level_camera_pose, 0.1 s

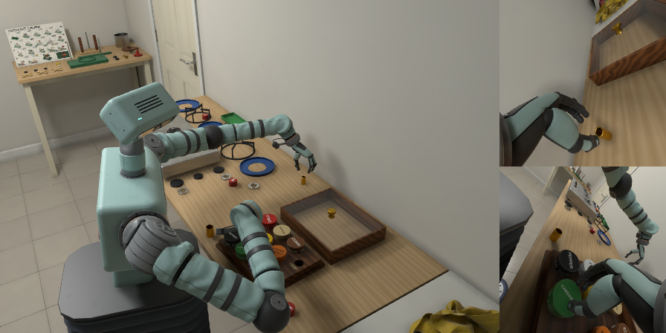R -48 892 1040, 1 100 0, 1 0 100, 25, tips 13 20 104, 20 58 105, 5 59 105. L 182 897 1480, 0 100 0, -92 0 39, 32, tips 13 -17 105, 20 -62 105, 5 -62 105. Base. Camera 969, -2 51 86, 100 4 0
R488723510501600500501500600025t500500500i500500500m500500500 L546724620500600500408500539032t500500500i500500500m500500500 B500500500

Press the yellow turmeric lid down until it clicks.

R496722515500600500501500600026 L546725620500600500408500539032m500501500
